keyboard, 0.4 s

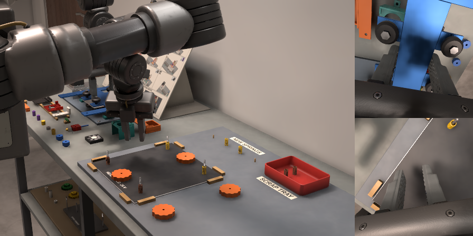R -109 519 1242, 5 95 31, 99 0 -14, 26. L -206 481 1420, 0 100 0, -85 0 -52, 44. Camera 1456, 0 36 93, 100 1 0

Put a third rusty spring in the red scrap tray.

R> a52 f10 s32 k5 q7 L> x10
